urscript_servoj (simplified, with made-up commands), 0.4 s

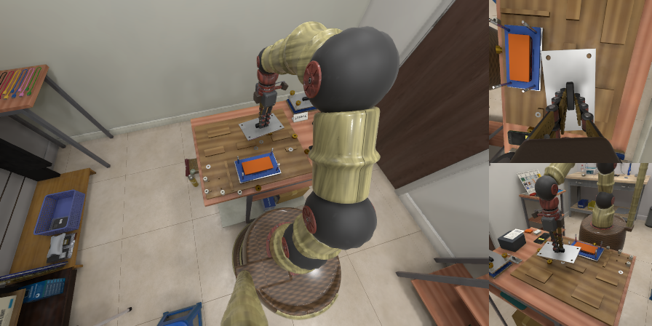R joints 3 9 24 91 0 61 -105, 567 -24 129, -9 1 -100, 98 20 -8, 15. Torso joints 108. Camera 41 177 761, 46 -10 -88, -21 -98 0
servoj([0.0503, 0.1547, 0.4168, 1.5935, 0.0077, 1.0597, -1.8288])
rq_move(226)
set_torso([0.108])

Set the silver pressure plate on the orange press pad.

servoj([-0.0170, -0.1029, 0.4792, 1.8659, 0.0098, 0.9318, -1.6680])
rq_move(240)
